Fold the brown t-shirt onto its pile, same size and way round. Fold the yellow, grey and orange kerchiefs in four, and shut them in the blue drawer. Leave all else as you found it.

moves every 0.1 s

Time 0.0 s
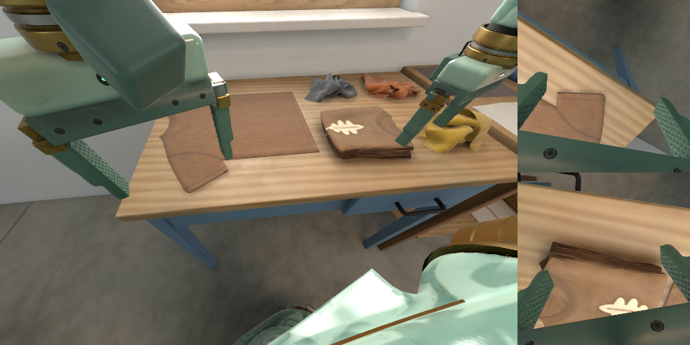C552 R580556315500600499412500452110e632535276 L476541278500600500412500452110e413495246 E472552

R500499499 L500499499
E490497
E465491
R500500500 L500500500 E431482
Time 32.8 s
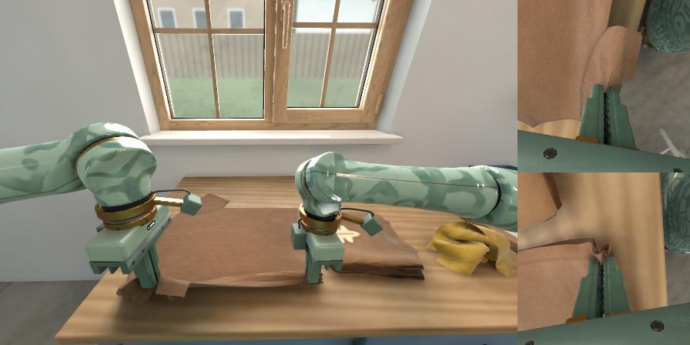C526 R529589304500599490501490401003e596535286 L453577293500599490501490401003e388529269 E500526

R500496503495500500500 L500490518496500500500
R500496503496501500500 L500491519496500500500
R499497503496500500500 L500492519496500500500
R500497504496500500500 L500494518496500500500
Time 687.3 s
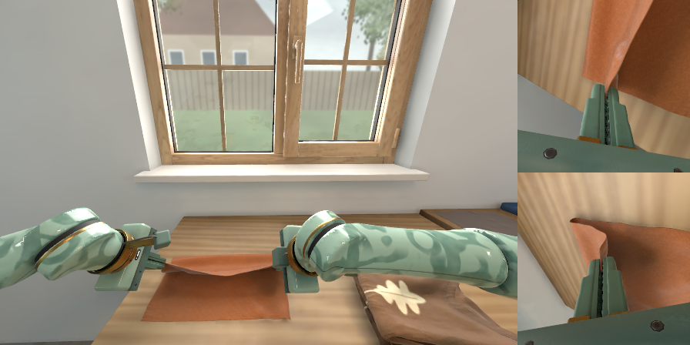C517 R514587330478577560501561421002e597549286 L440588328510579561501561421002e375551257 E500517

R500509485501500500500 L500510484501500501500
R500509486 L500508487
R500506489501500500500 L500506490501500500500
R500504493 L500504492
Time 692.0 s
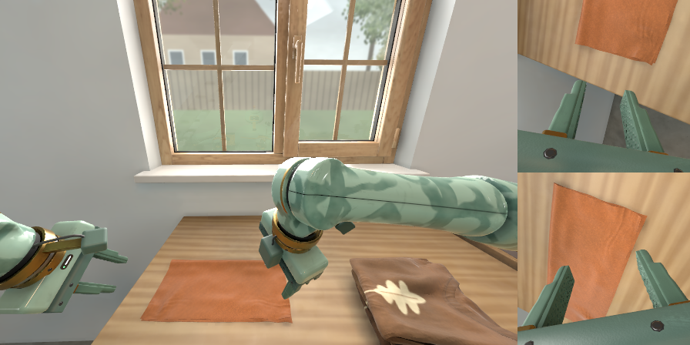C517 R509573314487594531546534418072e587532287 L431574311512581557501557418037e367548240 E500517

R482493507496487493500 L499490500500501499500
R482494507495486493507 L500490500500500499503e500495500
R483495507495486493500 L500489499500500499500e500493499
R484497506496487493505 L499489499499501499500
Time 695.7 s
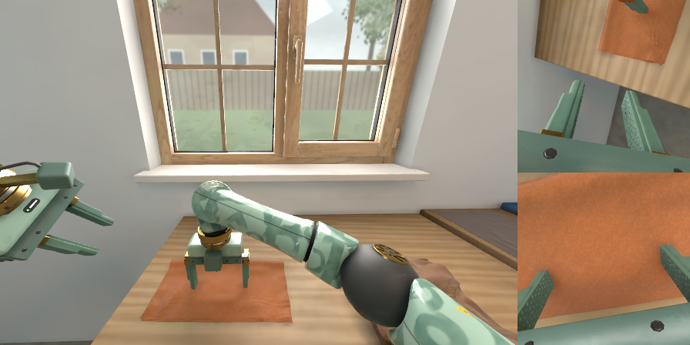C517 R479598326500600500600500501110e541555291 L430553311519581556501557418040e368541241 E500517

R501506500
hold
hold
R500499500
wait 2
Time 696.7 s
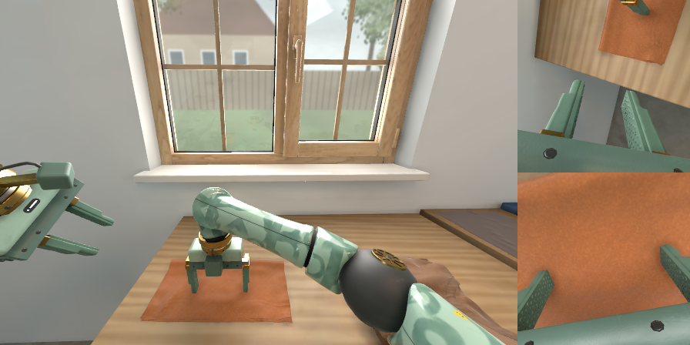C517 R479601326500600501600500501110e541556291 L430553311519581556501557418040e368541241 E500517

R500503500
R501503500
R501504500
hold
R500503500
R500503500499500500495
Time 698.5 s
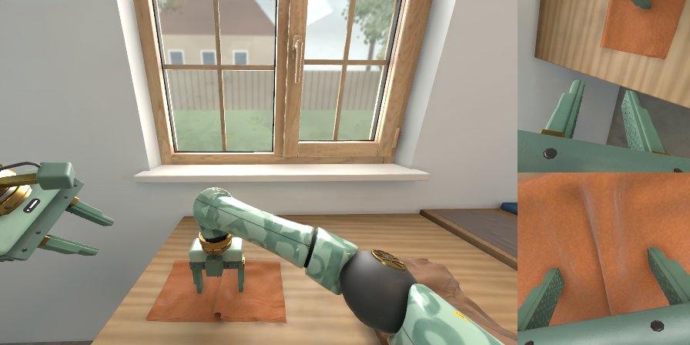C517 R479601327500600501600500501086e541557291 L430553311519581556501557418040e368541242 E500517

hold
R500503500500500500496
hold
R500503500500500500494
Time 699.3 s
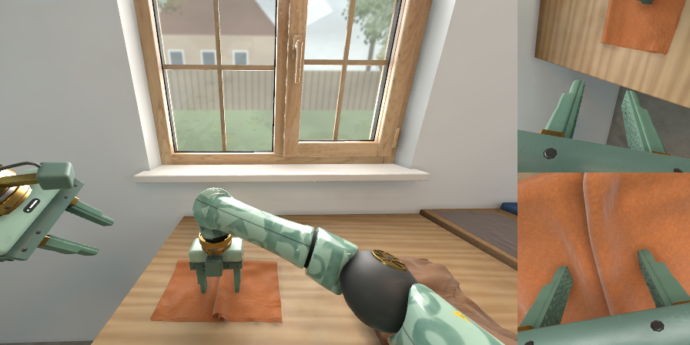C517 R479601327500600501600500501068e541557291 L430553311519581556501557418040e368541242 E500517

hold
R500503500500500500495
hold
R500503499500501500495
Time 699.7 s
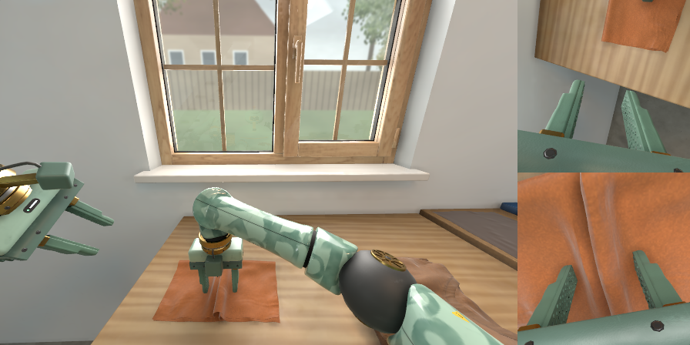C517 R479601327500600500600500501059e540557291 L430553311519581556501557418040e368541242 E500517

hold
R500504500500500500496
hold
R501503500500500500495
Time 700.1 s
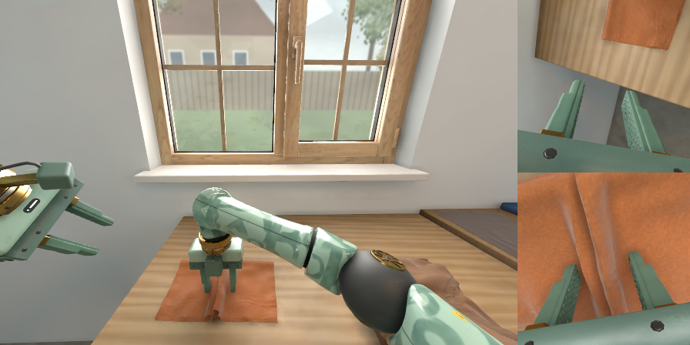C517 R479601327500600501600500501050e540557291 L430553311519581556501557418040e368541242 E500517

hold
R501503499500500500495
hold
R500503500500500500495
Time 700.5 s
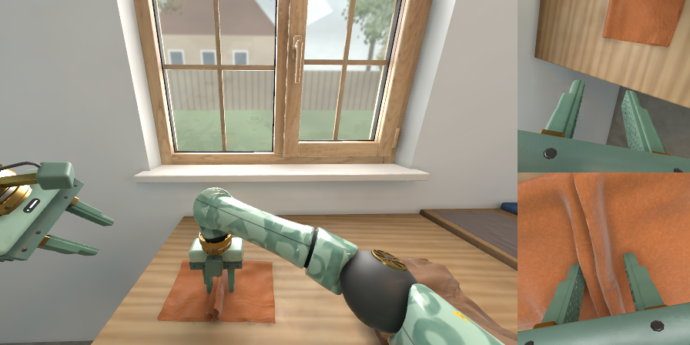C517 R479601327500600501600500501040e541557291 L430553311519581556501557418040e368541242 E500517

hold
R500503499499500500495
hold
R500504500500500500495
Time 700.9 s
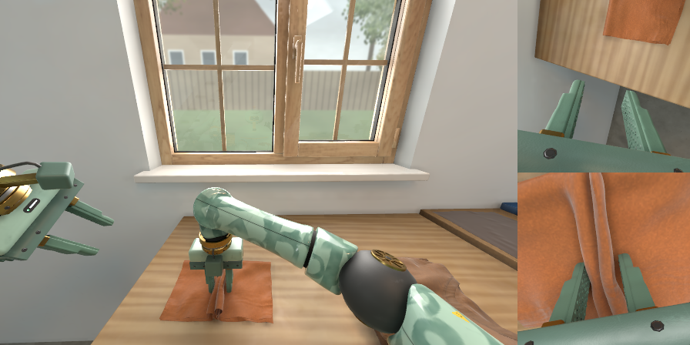C517 R479601327500600500600500501031e540557291 L430553311519581556501557418040e368541242 E500517

hold
R500503499500501500495
hold
R500503500500500500496
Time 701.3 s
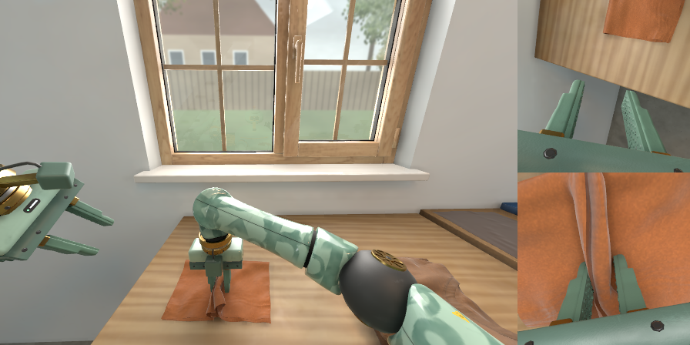C517 R479601327500600500600500501021e541557291 L430553311519581556501557418040e368541242 E500517

hold
R500503499500500500494
hold
R500504499500500500494
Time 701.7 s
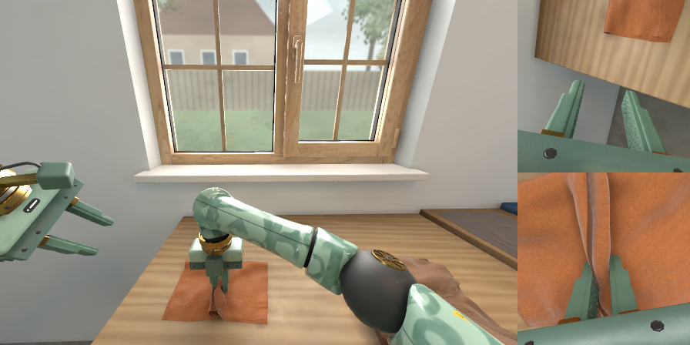C517 R479601327500600501600500501013e541557291 L430553311519581556501557418040e368541242 E500517

R500503499499500500494
R500503500499500500495
R500503500500500500495
hold
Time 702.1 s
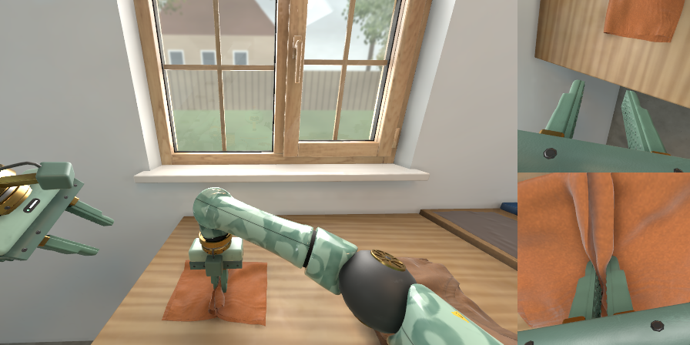C517 R479601327500600500600500501007e540557291 L430553311519581556501557418040e368541242 E500517

hold
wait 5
R500503499500500500511
hold
hold
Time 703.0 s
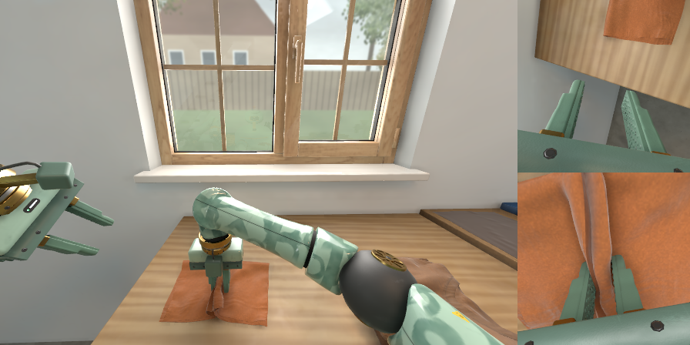C517 R479601327500600501600500501018e541557291 L430553311519581556501557418040e368541242 E500517

hold
R500503500500500500507
hold
R500503500500500500506
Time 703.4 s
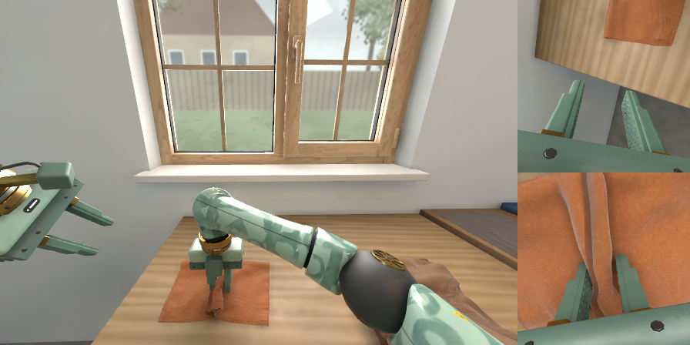C517 R479601327500600501600500501025e541557291 L430553311519581556501557418040e368541242 E500517

hold
R500503500499500500506
hold
R501503499500501500507
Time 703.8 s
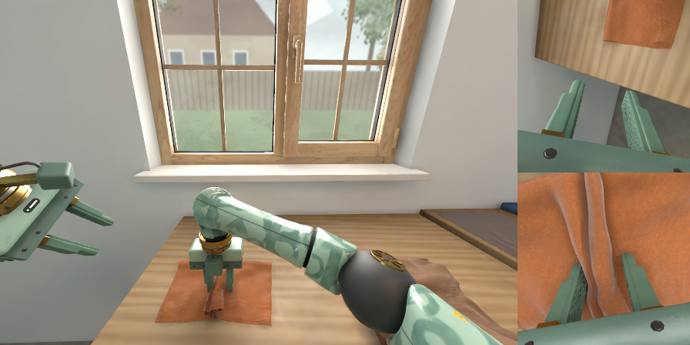C517 R479601327500600500600500501036e540557291 L430553311519581556501557418040e368541242 E500517

hold
R500502500500500500506
hold
R500503500500500500506
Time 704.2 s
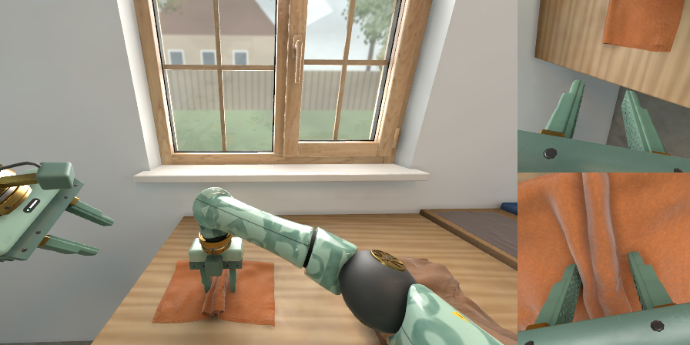C517 R479601327500600500600500501049e540557291 L430553311519581556501557418040e368541242 E500517

hold
R501502499500500500507
hold
R500503500500500500506
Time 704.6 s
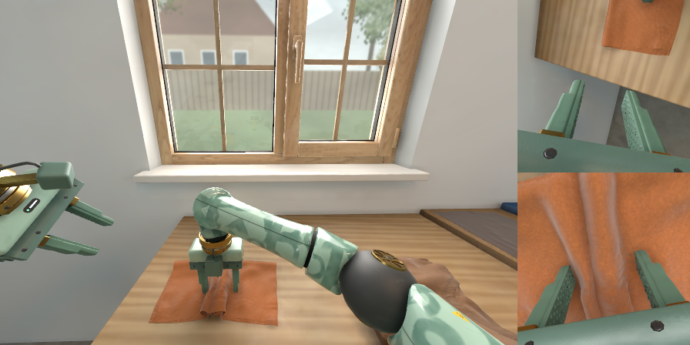C517 R479601327500600500600500501062e541557291 L430553311519581556501557418040e368541241 E500517

hold
hold
hold
R501503499500500500505
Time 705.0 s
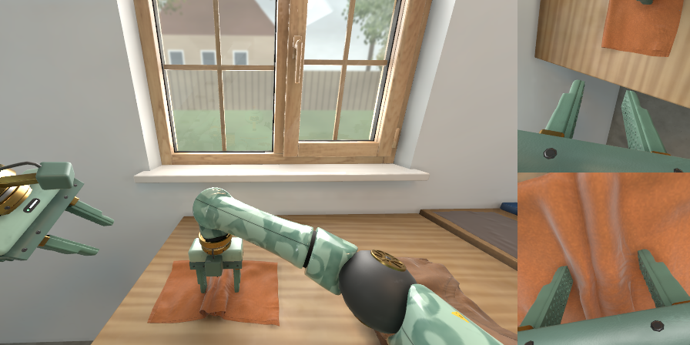C517 R479601327500600500600500501073e540557291 L430553311519581556501557418040e368541242 E500517

hold
R500502500500500500505
hold
R500503500500500500506
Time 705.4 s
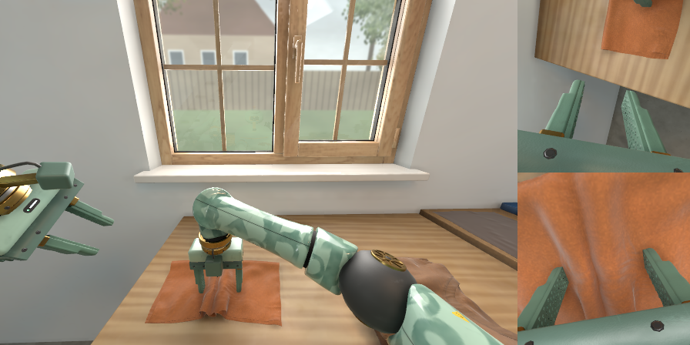C517 R479601327500600501600500501078e540557291 L430553311519581556501557418040e368541242 E500517

hold
R501502499500500500505
hold
R500503499500501500504
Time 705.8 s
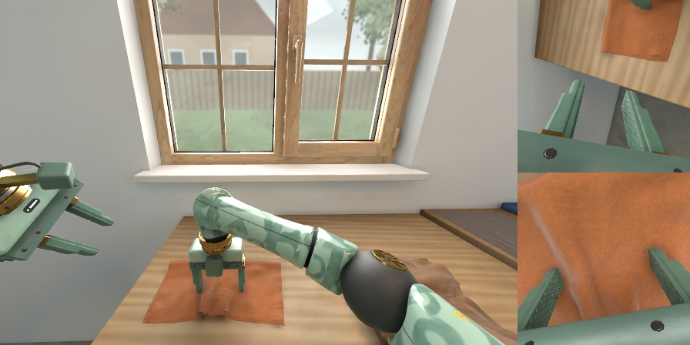C517 R479601327500600501600500501092e541557291 L430553311519581556501557418040e368541242 E500517

hold
R500503500499500500506
R500502500
hold
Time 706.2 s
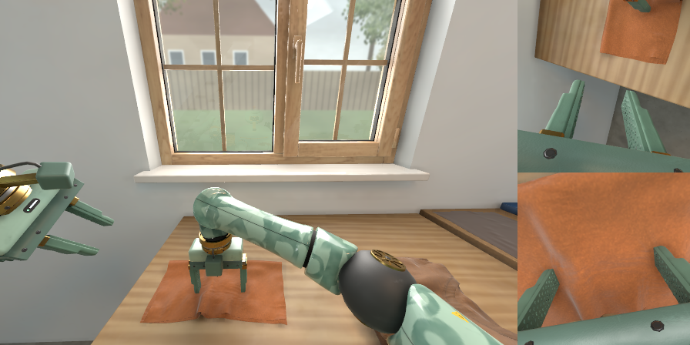C517 R479601327500600500600500501098e540557291 L430553311519581556501557418040e368541242 E500517

hold
R500502500500500500496
hold
R500503499
hold
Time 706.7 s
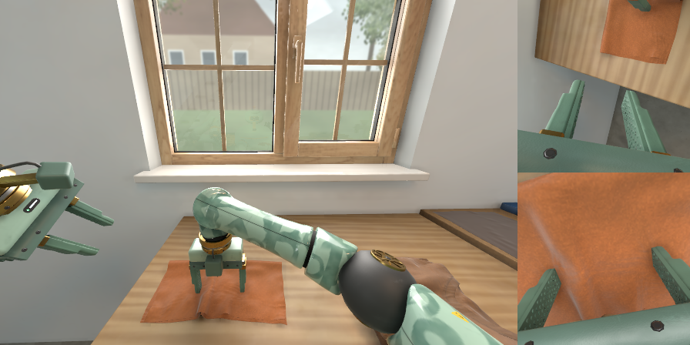C517 R479601327500600500600500501094e540557291 L430553311519581556501557418040e368541242 E500517

hold
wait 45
R500502500500500500494
hold
R500503499500500500496
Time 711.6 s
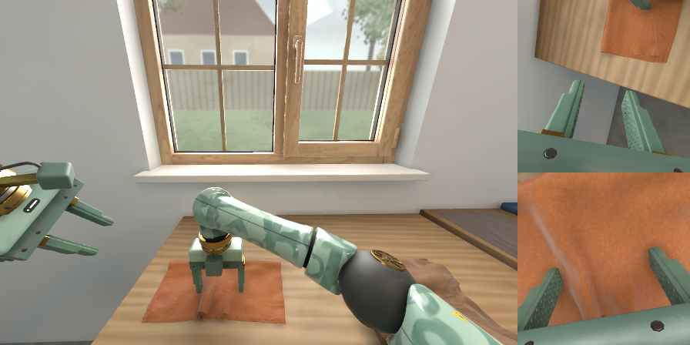C517 R479601327500600500600500501088e540557291 L430553311519581556501557418040e368541242 E500517

hold
R501503499500500500495
hold
R500503500500500500496
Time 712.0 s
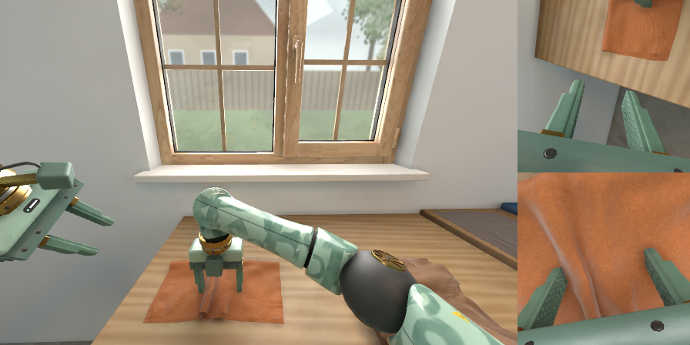C517 R479601327500600501600500501079e541557291 L430553311519581556501557418040e368541242 E500517

hold
R500503499500501500495
hold
R501503500499500500496
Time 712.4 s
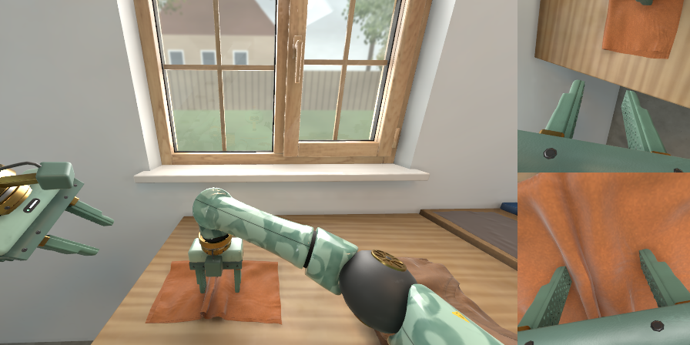C517 R479601327500600501600500501071e541557291 L430553311519581556501557418040e368541242 E500517

hold
R500502500500500500497
hold
R500503500
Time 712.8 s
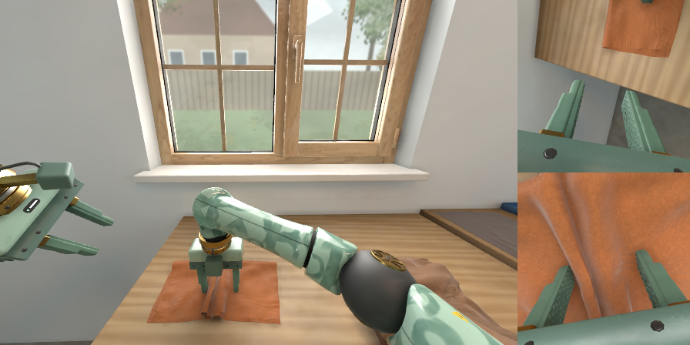C517 R479601327500600500600500501064e540557291 L430553311519581556501557418040e368541242 E500517

R500503499500500500497
hold
hold
hold
hold
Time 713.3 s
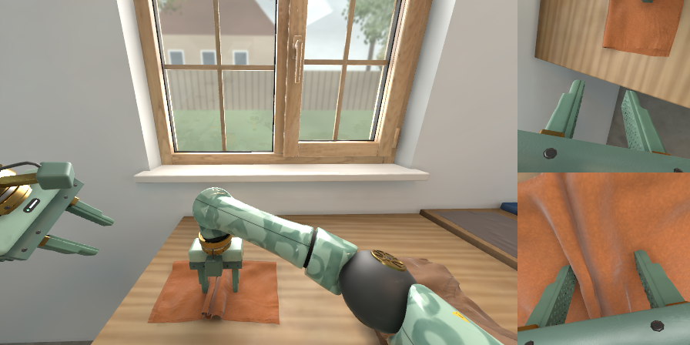C517 R479601327500600501600500501061e540557291 L430553311519581556501557418040e368541242 E500517

R501503500500500500508
hold
hold
R500502499
R500503499500500500507
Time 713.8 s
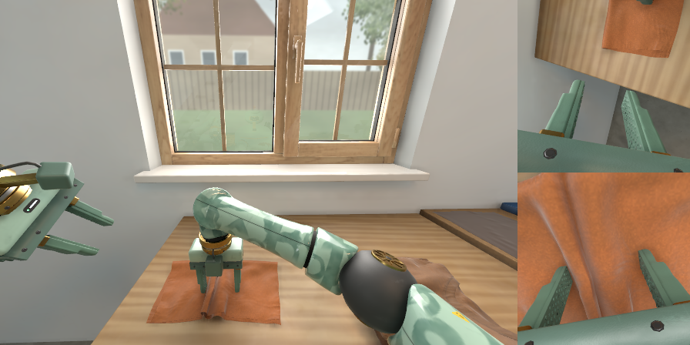C517 R479601327500600501600500501069e541557291 L430553311519581556501557418040e368541242 E500517

hold
R500502500499500500507
hold
R500503500500501500507
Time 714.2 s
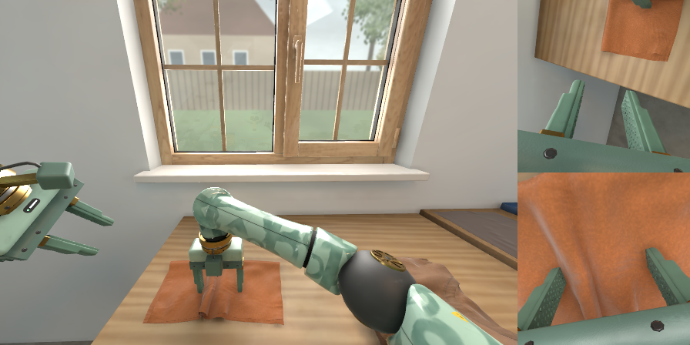C517 R479601327500600500600500501083e540557291 L430553311519581556501557418040e368541242 E500517

hold
R501502499500500500507
hold
R500503500500500500507
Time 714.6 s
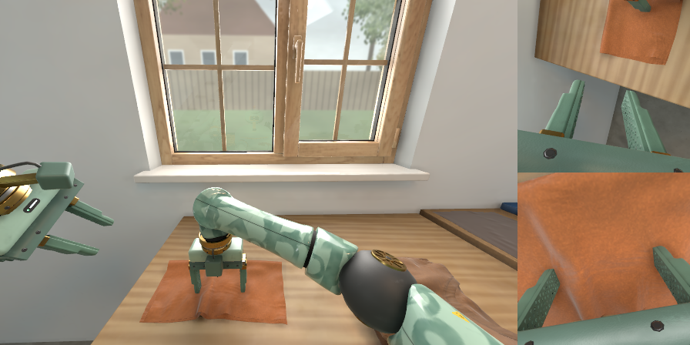C517 R479601327500600500600500501096e541557291 L430553311519581556501557418040e368541241 E500517

hold
R501503499500500500507
hold
hold
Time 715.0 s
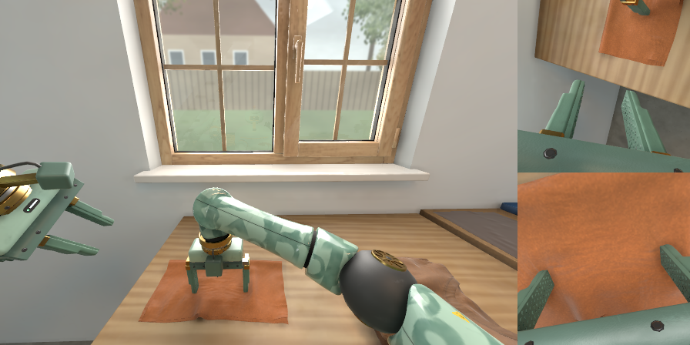C517 R479601327500600501600500501110e541557291 L430553311519581556501557418040e368541242 E500517

R500502500
hold
hold
R500499500
R501498499
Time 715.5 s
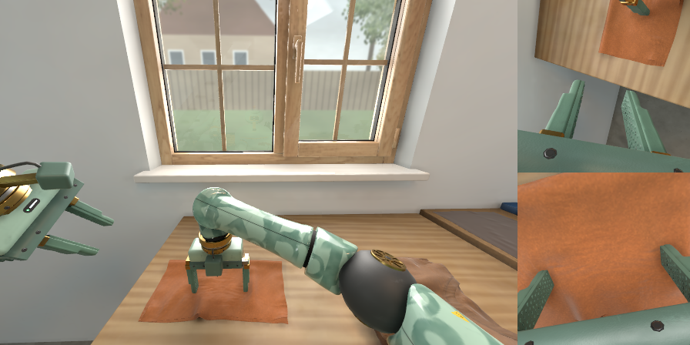C517 R479601327500600500600500501110e540557291 L430553311519581556501557418040e368541241 E500517

R501496499
R501493499
R500491500
R500491500
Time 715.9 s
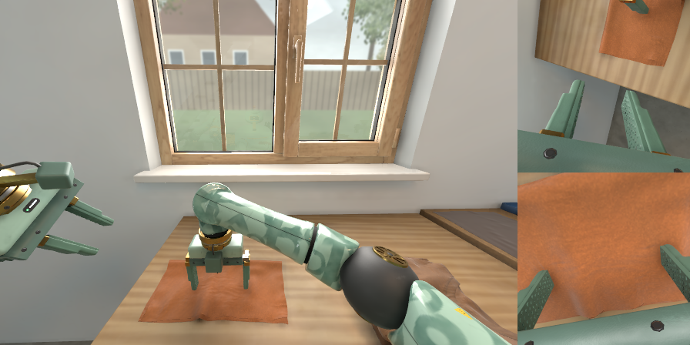C517 R479599327500600500600500501110e541555291 L430553311519581556501557418040e368541241 E500517

R501493499499500500500
R501494499
hold
hold
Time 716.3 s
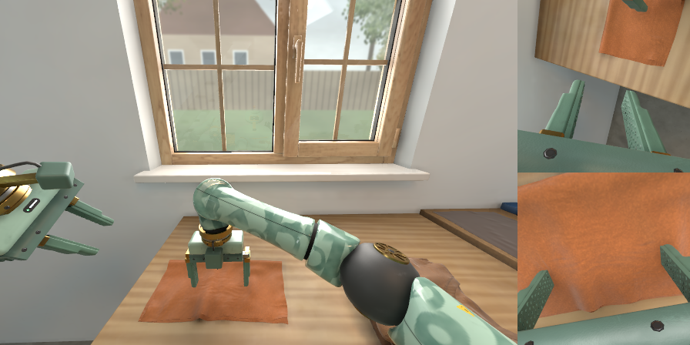C517 R480596326500600500600500501110e540554291 L430553311519581556501557418040e368541241 E500517

hold
R500498498500500500473
R500497498501500500460
R500498498501500500460
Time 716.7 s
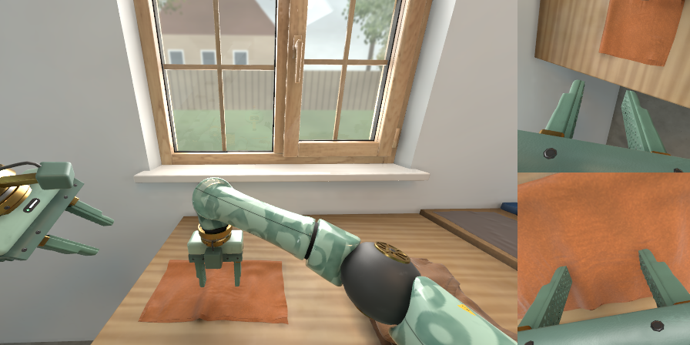C517 R479596326500600500600500501057e541553291 L430553311519581556501557418040e368541241 E500517

R500499498500500500484
R500501498
R500503498
R500506499
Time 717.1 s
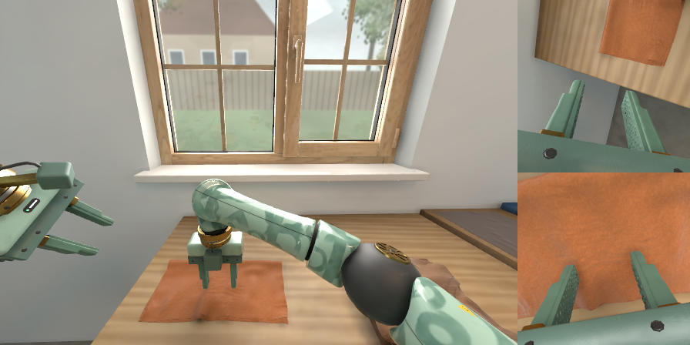C517 R479597325500600500600500501054e541554291 L430553311519581556501557418040e368541241 E500517

R500507499
R500506499
R500505499
hold
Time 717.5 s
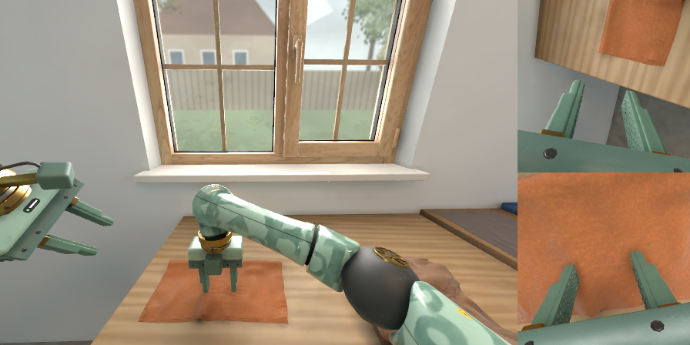C517 R479600325500600500600500501054e541556291 L430553311519581556501557418040e368541241 E500517

hold
hold
R500500500
R500501500
R500502499
